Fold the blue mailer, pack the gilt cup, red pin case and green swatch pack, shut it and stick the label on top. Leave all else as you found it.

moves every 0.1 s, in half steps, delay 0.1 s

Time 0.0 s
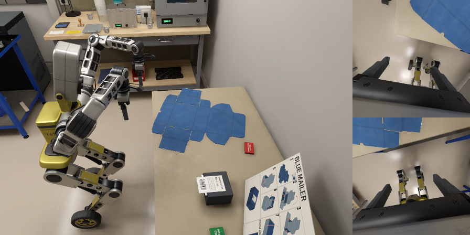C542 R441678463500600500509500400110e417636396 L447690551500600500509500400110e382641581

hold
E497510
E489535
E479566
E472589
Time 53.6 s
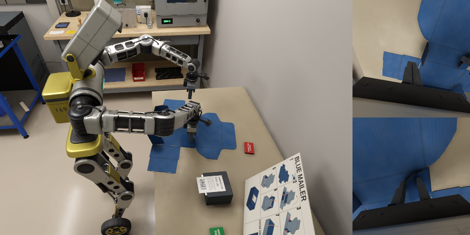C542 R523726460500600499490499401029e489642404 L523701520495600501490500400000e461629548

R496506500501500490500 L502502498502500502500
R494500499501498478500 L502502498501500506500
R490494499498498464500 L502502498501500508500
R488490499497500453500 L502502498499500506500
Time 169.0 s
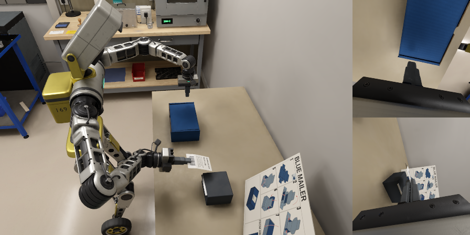C542 R516694409598519508519402502000e450646340 L518695517500600500400500493000e457635555

R480498625500500502500
R478502624500502504500
R478500624500502504500e589556614
R480500625e575552624
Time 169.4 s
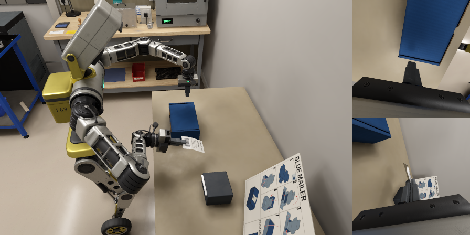C542 R512694432597522508522402502000e471658361 L518695517500600500400500493000e457635555

R481500623502500502500e559546628
R479500622501500504500e542542630
R479498622
R480498608500500502500
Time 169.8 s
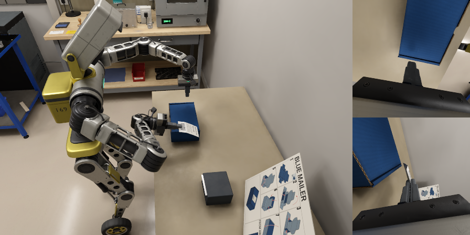C542 R507694461597524507524403502000e481668389 L518695517500600500400500493000e457635555

R484500593500500502500
R485500585
R485500585500500502500e495510586
R486500583e492506584
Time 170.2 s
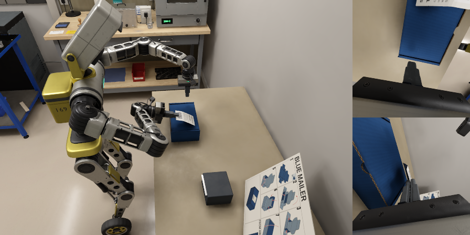C542 R504694477597525506525403502000e481672408 L518695517500600500400500493000e457635555

R486498577e489504575
R492500549502498502500
hold
hold
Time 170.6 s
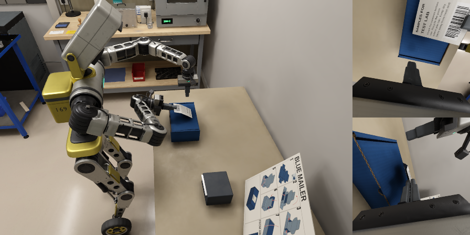C542 R503694488596526507526403502000e479673419 L518695517500600500400500493000e457635555

R500500498500500500500
hold
R500500498 L501500494
R500502486 L507504457
R501506474 L516510417
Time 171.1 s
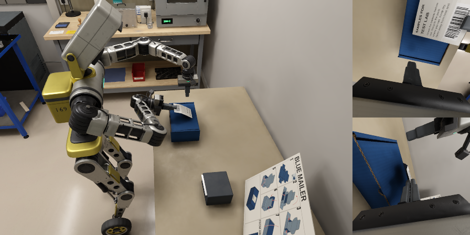C542 R503694488596526507526403502000e479673418 L519695516500600500400500493000e458635553

R501512478 L519512398
R501516490 L517516399
R500526500 L514528405
R500534500 L513540413e522516424
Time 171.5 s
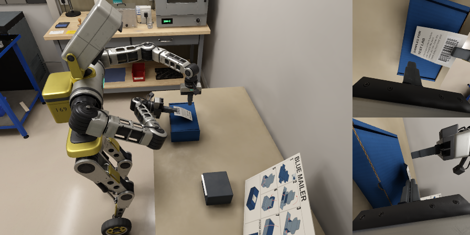C542 R503697484596526507526403502000e479674415 L522699495500600500400500493000e465639536

R500536500 L507530442
R500530500
R498520502
R500512500
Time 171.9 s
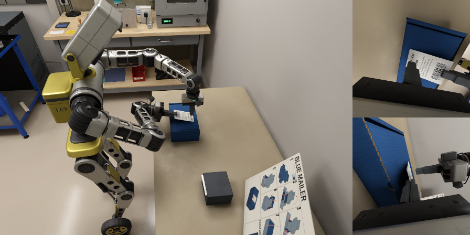C542 R503704484596526507526403502000e477677415 L523703485500600500400500493000e467640530

R500506500
hold
hold
hold
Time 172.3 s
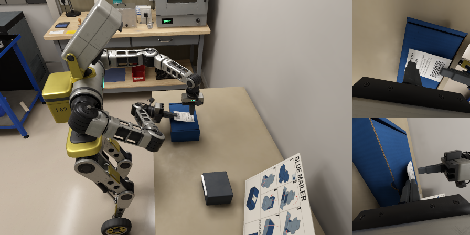C542 R503705484596526507526403502000e477678415 L523703485500600500400500493000e467640530

L502518500
L502536500
L500540500
L498530500
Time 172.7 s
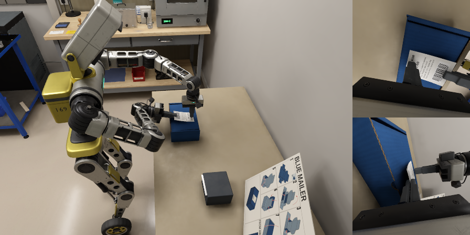C542 R503705484596526507526403502000e477678415 L524709486500600500400500493000e467643529

L498516500
R500500500500500500513 L500512500
hold
hold
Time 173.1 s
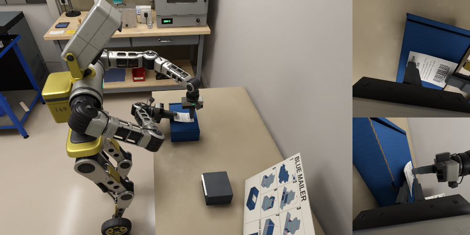C542 R503705484596526507526403502013e477677415 L524710486500600500400500493000e467643529

hold
R496500500
R478500497
R463498489 L498510500
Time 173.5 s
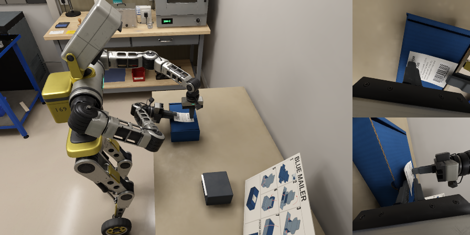C542 R499705484596526507526403502013e476678415 L524710486501600500400501493000e467643529

R470482452500500496500 L494496499
R485466409501500492540e508500420 L486484498
R499464391501500494540e495506391 L470486496
R505472394500502496540e479514380 L458498497
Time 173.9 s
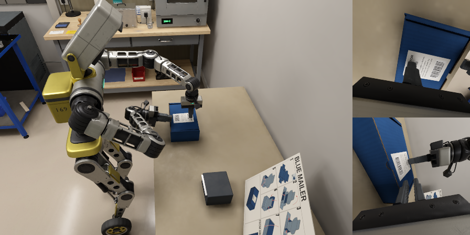C542 R496699468597523508523403501045e476679401 L520708485500600500400500493000e466642532

R511478395499502494540e463512373 L470516498
R514480391499500494536e448504365 L490524499
R514478387500500496500e437492359 L500518500
R518478389500500496500e438470367 L498510500
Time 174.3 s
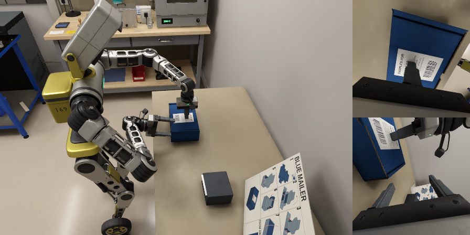C542 R499694442598520507520402501090e466680373 L517710485501600500400501493000e466643535

R541480400501500494500e456440388 L494496499
R560482419e470430414 L486482498
R544488453500502498500 L472484499
R514494484 L460500497
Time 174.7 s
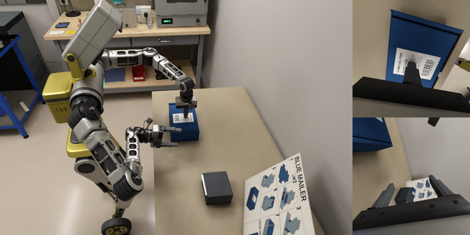C542 R508691429598518507518402501090e459668354 L513708485500600500400500493000e465642537

L470518500
R500500500 L490524501
L500518500
L500510498e503496494
